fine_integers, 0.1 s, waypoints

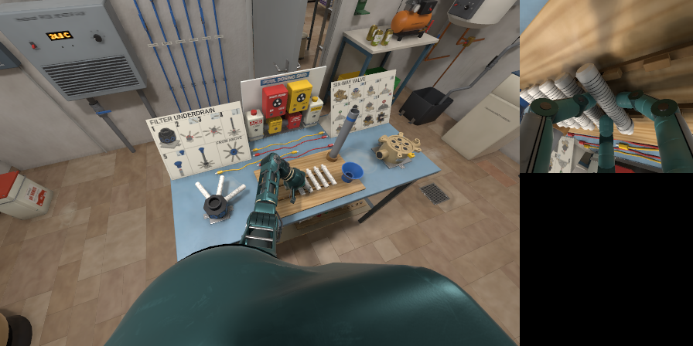R 430 -399 891, 12 -48 -87, 90 41 -10, 27, tips 0 -22 151, 19 11 152, -18 10 151. Base. Head -26 55. Camera 95 -31 1639, 52 -25 -82, -44 -90 0
42986,-39928,89063,14424,23134,-4995,2664,0,-2232,15149,1915,1106,15196,-1768,1021,15141,0,0,0,-4514,9602

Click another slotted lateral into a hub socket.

42998,-40127,88979,14325,23185,-4971,294,0,85,13996,-1162,-731,13107,912,-510,13331,9,0,-5,-4352,9591
